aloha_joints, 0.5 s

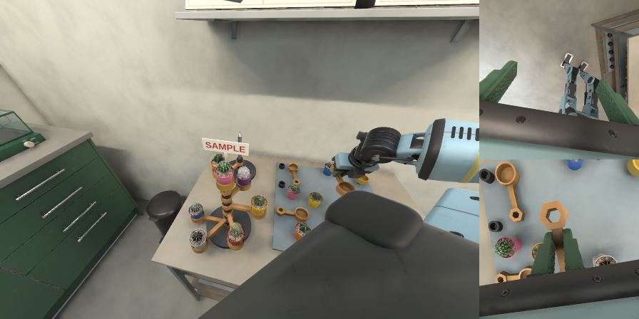R joints 83 113 -81 126 -114 58 63, 311 -582 168, 33 -26 -91, -62 -78 0, 13. L joints 25 125 14 115 130 -91 43, 334 396 420, 0 0 -100, 26 -97 0, 110. Torso joints 463. Base. Head -32 40. Camera 149 -45 591, 65 -41 -64, -53 -85 0
[0.438, 2.185, 0.242, 2.005, 2.270, -1.593, 0.750, 1.00, 1.447, 1.974, -1.408, 2.204, -1.987, 1.020, 1.091, 0.12, 0.463, 0.000, 0.000, 0.000, -0.559, 0.698]

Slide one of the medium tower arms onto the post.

[0.436, 2.184, 0.241, 2.006, 2.269, -1.591, 0.750, 1.00, 1.519, 1.603, -1.196, 2.114, -1.941, 1.327, 1.060, 0.01, 0.464, 0.000, 0.000, 0.000, -0.559, 0.698]
